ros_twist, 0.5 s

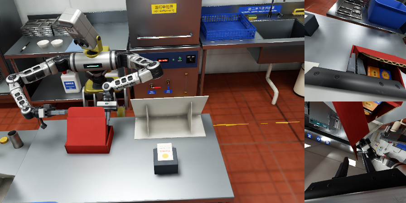R 463 -117 1005, 7 100 0, -83 6 -55, 40. L 498 107 937, 81 -5 -58, -5 -100 2, 2. Base. Camera 1526 370 1867, -79 0 -61, 3 100 -5

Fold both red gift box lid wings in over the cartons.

right_twist: {linear: {x: 0.002, y: 0.040, z: 0.000}, angular: {x: 0.00, y: 0.00, z: 0.00}}
right_gripper: {position: 0.040}
left_twist: {linear: {x: 0.000, y: 0.000, z: 0.000}, angular: {x: 0.00, y: 0.00, z: 0.00}}
left_gripper: {position: 0.000}
cmd_vel: {linear: {x: 0.000, y: 0.000}, angular: {z: 0.000}}
